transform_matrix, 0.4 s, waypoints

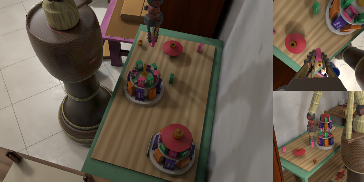R 352 345 942, 0 1 -100, -34 -94 -1, 19. Base. Camera 956 -513 1986, -35 42 -84, 76 65 0
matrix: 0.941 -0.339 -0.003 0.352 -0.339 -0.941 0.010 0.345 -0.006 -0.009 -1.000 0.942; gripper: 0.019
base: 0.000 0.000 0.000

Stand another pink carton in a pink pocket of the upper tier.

matrix: 0.994 0.108 0.001 0.411 0.108 -0.994 -0.005 0.246 0.000 0.005 -1.000 1.008; gripper: 0.017
